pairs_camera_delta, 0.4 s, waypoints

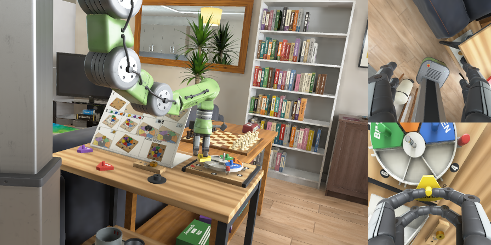R 59 129 1177, -10 98 19, 1 19 -98, 6, tips 18 -12 131, 18 10 131, -18 6 129, -18 -6 129. L -646 -41 1043, -10 97 21, 89 -1 46, 126, tips 18 74 147, 18 -74 147, -18 -74 147, -18 74 147. Base. Camera 422, 9 -97 -20

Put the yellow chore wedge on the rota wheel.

R: position x=+34 y=+1 z=+19 rotation rx=+1.0 ry=-3.9 rz=-1.0 grip=-6 thumb thumb_x=+0 thumb_y=+9 thumb_z=-6 index index_x=+0 index_y=-15 index_z=-9 middle middle_x=+0 middle_y=-12 middle_z=-7 ring ring_x=+0 ring_y=+12 ring_z=-7 | L: position x=+0 y=+0 z=+0 rotation rx=-0.2 ry=+0.7 rz=-0.3 | base forward=+0 left=+0 turn_left=+0.0
